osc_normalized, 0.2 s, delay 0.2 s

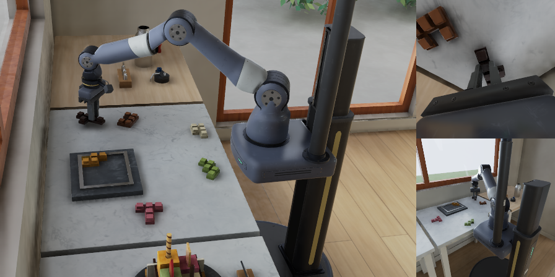R 636 -241 864, 1 -1 -100, 56 83 0, 18. Base. Camera 699 1519 1836, -23 -82 -52, -97 23 6

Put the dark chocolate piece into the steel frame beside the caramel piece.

[0.035, 0.286, 0.063, 0.004, 0.013, 0.474, 0.76, 0.000, 0.000, 0.000]
